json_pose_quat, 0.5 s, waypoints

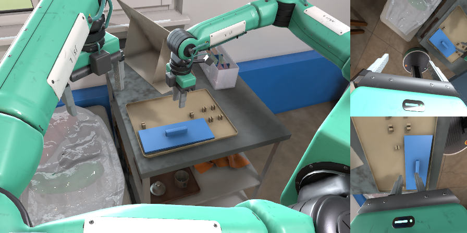R 576 -55 935, -1 0 -100, -94 35 1, 32. L 539 268 1159, 0 0 -100, 0 -100 0, 110. Base. Camera 127 510 1530, 46 -57 -68, -75 -66 5
{"right": {"position": [0.576, -0.055, 0.935], "rotation": [0.005, 0.571, -0.821, -0.002], "gripper": 0.032}, "left": {"position": [0.539, 0.268, 1.159], "rotation": [0.000, -1.000, 0.000, 0.001], "gripper": 0.110}, "base": [0.000, 0.000, 0.000]}

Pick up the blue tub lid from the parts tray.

{"right": {"position": [0.563, 0.004, 0.932], "rotation": [-0.002, 0.500, -0.866, 0.001]}, "left": {"rotation": [0.001, -1.000, 0.000, 0.001]}, "base": [0.000, -0.001, 0.001]}
